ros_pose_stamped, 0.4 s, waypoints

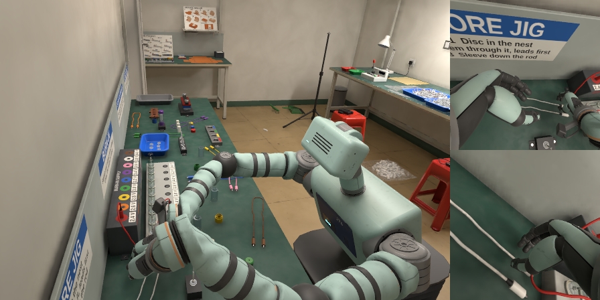R 742 -72 28, 0 -1 -100, 95 -32 0, 21, tips 13 23 105, 20 56 105, 5 56 105. L 731 107 235, -23 -74 -63, -86 -15 49, 29, tips 12 -18 105, 20 -61 105, 5 -60 106. Base. Camera 733 609 747, -27 -85 -45, -96 28 5
right_pose: {position: {x: 0.7418, y: -0.0716, z: 0.0283}, orientation: {x: 0.813, y: 0.582, z: -0.003, w: 0.004}}
right_gripper: {position: 0.0207}
right_thumb: {thumb_x: 0.0126, thumb_y: 0.0227, thumb_z: 0.1047}
right_index: {index_x: 0.0198, index_y: 0.0563, index_z: 0.1051}
right_middle: {middle_x: 0.0055, middle_y: 0.0558, middle_z: 0.1051}
left_pose: {position: {x: 0.7305, y: 0.1065, z: 0.2351}, orientation: {x: 0.749, y: -0.505, z: 0.122, w: 0.411}}
left_gripper: {position: 0.0295}
left_thumb: {thumb_x: 0.0122, thumb_y: -0.0184, thumb_z: 0.1048}
left_index: {index_x: 0.0201, index_y: -0.0608, index_z: 0.1053}
left_middle: {middle_x: 0.0051, middle_y: -0.0602, middle_z: 0.1056}
base: {forward: 0.0000, left: 0.0000, turn_left: 0.000}

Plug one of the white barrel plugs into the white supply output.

right_pose: {position: {x: 0.7421, y: -0.0715, z: 0.0120}, orientation: {x: 0.813, y: 0.582, z: -0.002, w: 0.004}}
right_thumb: {thumb_x: 0.0127, thumb_y: 0.0231, thumb_z: 0.1042}
right_middle: {middle_x: 0.0055, middle_y: 0.0559, middle_z: 0.1050}
left_pose: {position: {x: 0.7306, y: 0.1068, z: 0.2349}, orientation: {x: 0.749, y: -0.505, z: 0.122, w: 0.411}}
left_gripper: {position: 0.0296}
left_thumb: {thumb_x: 0.0123, thumb_y: -0.0183, thumb_z: 0.1048}
left_index: {index_x: 0.0201, index_y: -0.0609, index_z: 0.1052}
left_middle: {middle_x: 0.0051, middle_y: -0.0602, middle_z: 0.1055}
base: {forward: 0.0000, left: 0.0001, turn_left: 0.000}
